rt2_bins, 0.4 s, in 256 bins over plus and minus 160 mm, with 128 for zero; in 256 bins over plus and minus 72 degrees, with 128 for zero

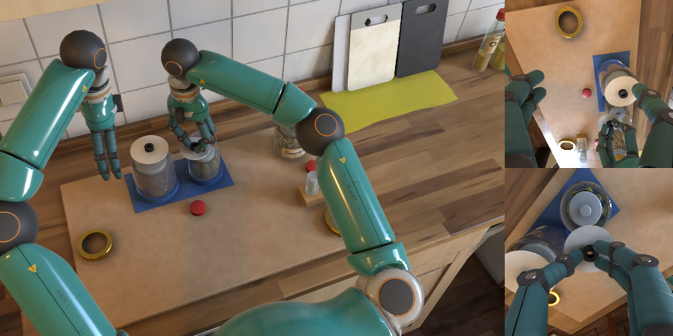R 574 -16 173, -2 -3 -100, -65 -76 4, 12, tips 0 -15 146, 12 13 147, -12 14 147. L 535 160 261, 0 0 -100, 98 -19 0, 107, tips 0 63 146, 12 -61 147, -12 -62 147. Base. Camera -185 160 1021, 59 -25 -77, -37 -93 2

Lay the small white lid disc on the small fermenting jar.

0 147 114 124 128 128 128 239 128 128 128 128 128 128 128 128 128 128 128 128 128 128 128 38 128 128 128 128 128 128 128 128 128 128 128 128
